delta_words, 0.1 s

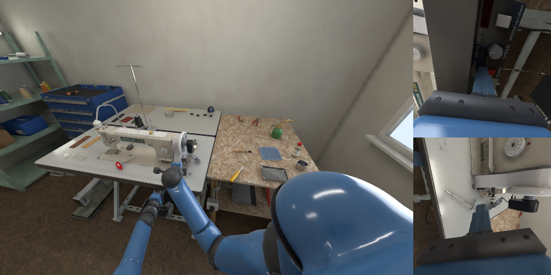R -145 572 522, -4 64 77, -3 -77 64, 0. L -267 753 543, 16 12 98, -2 99 -12, 0. Camera 1446, 0 57 82, 100 0 0

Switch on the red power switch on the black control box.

R up 5 near 4 tipaway 0 L right 1 down 1 away 6 tipaway 0
